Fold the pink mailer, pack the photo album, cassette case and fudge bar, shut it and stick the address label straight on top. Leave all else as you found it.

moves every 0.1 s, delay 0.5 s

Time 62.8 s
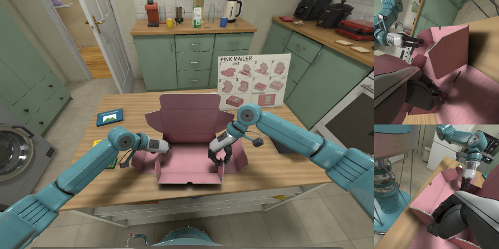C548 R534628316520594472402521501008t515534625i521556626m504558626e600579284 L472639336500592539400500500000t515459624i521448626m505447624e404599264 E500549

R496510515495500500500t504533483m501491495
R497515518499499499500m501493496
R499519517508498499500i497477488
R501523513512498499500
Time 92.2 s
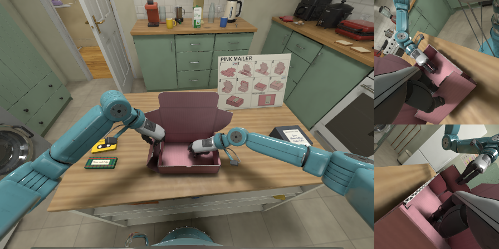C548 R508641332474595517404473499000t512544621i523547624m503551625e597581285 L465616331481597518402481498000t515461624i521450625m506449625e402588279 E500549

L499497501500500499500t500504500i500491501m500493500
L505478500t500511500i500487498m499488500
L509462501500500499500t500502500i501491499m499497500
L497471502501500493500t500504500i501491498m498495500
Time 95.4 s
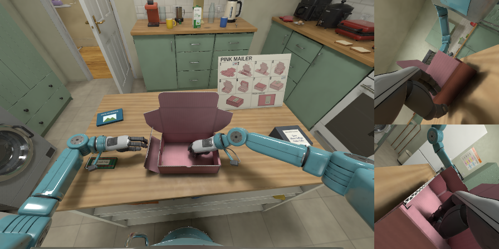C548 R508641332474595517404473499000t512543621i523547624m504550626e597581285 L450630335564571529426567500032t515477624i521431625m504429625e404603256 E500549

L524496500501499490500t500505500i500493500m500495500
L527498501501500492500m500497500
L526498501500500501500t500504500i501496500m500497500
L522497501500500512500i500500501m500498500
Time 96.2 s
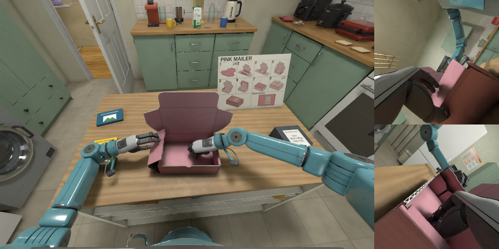C548 R508641332474595517404473499000t512543621i523547625m504550625e597581285 L464623335576552538443582500052t515485624i521416625m504420625e415609251 E500549

L509503500500500518500t501491500i500503500m500502500
L508503500500500517500m500503500e489491511
L506502501500500511500t501493500i500503500
hold
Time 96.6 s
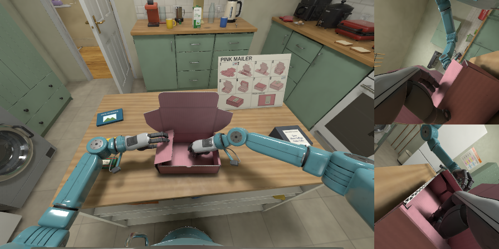C548 R508641332474595517404473499000t512543621i523547625m504550625e597581285 L472623335564567538428569500057t514489624i521417625m504418625e412608251 E500549

hold
hold
Lt501494499
L503502500499500503500t501495499
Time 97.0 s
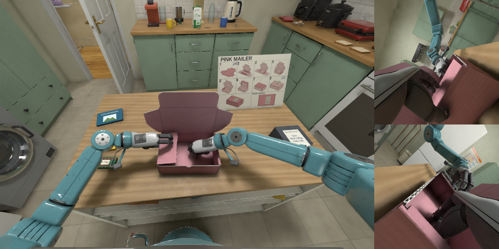C548 R508641332474595517404474499000t512543621i523547624m504550625e597581285 L475625335544581538412548500050t514485624i521419625m504421625e408605255 E500549

L504503500499500510500t501497500m500499500
L505505500499501516500t501499500i500501500
L505506500500501518500t501500500i500501500
L504507501500500518500t501499500
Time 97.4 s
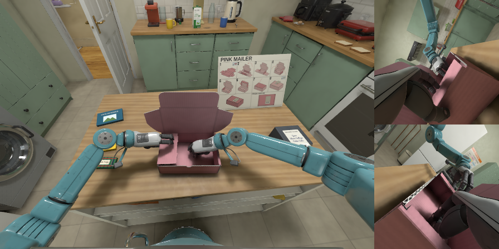C548 R508641332474595517404474499000t512543621i523546624m504550625e597581285 L475625336541583538410544500049t515485625i521420625m504422625e407604256 E500549

L502508501500500518500t501491499i500505499m500503499
L501509501499500517500i500504500
L500509500499500516500t501493500
L500510500500500513500t501493500i500504500m500502500
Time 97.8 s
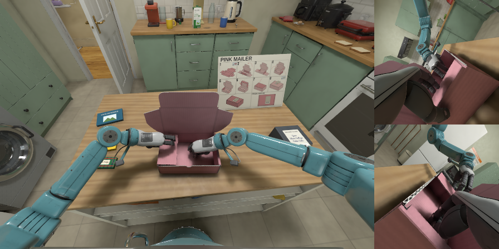C548 R508641332474595517404474499000t512543621i523547624m504550625e597581285 L476626336527589538404529500049t514485624i521421625m504422625e406603259 E500549

L499510500501500511500t501493499i500505499m500503500
L498510500503500508500t501492499i500505499m500504500
L497509500506501504500t501491499i500505500m500504500
L496510499509501500500t501491499i500505500m500504500
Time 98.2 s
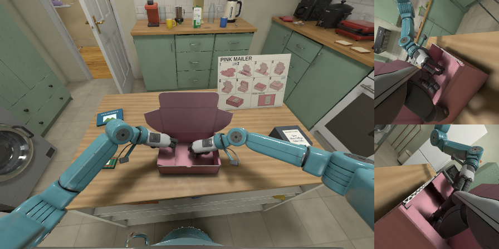C548 R508641332474595517404474499000t512543621i523547624m504550625e597581285 L476629336503593538400504500043t514481624i521424625m504424624e408601265 E500549

L495510498511501497500t501490498i500505500m500504500
L495510498512501494500t501490498i500506499m500504500
L495511498512501493500t501489498i500507499m500504500
L496512500512501493500t501489497i500508498m500504499
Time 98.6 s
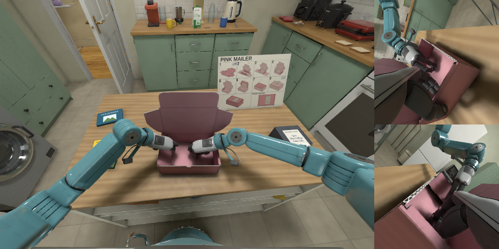C548 R508641332474595517404474499000t512543621i523547624m504550625e597581285 L475633336490591541401490499033t515477624i521429624m504428624e410601268 E500549

L496513503510500495500t502488497i500509498m500504499
L496513506509500497500t503487497i500509498m500504499
L497513508509500497500t503487497
L497512508509500497500t503486496i500509498m500503499
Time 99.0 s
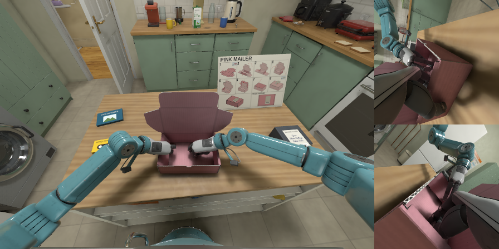C548 R508641332474595517404473499000t512543621i523547624m504550625e597581285 L473635336495585553400494500024t514471623i521432624m504432624e406602260 E500549

L497512508509499497500t502485495i500510498m500503499
L496514508507500498500t502483495
L496515507t501482494i499510497m500503499
Ri501504501 L496513507t501481494m500503499
